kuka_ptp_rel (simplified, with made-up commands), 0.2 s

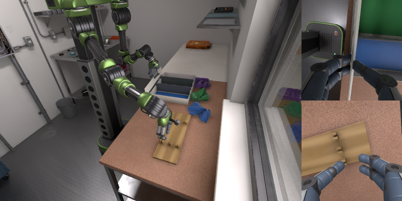R joints 27 48 44 39 -100 76, 681 -445 143, 4 -2 -100, -17 -99 1, 26, tips 0 -22 146, 12 21 146, -12 21 146. L joints -23 -14 135 -16 -87 -160, 379 129 164, -5 3 -100, 100 3 -5, 0, tips 0 8 144, 12 -6 146, -12 -6 146. Torso joints 681. Base. Camera 879 -999 768, -36 74 -57, 92 40 -6

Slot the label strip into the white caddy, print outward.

R: PTP_REL {A1 0.07, A2 0.19, A3 -0.45, A4 0.01, A5 0.14, A6 -0.20}
R: GRIP(26.2)
L: PTP_REL {A1 -0.19, A2 0.11, A3 -0.08, A4 -0.14, A5 -0.09, A6 0.12}
L: GRIP(0.2)
SET_base({forward -8.9, left 52.4, turn_left 0.14})
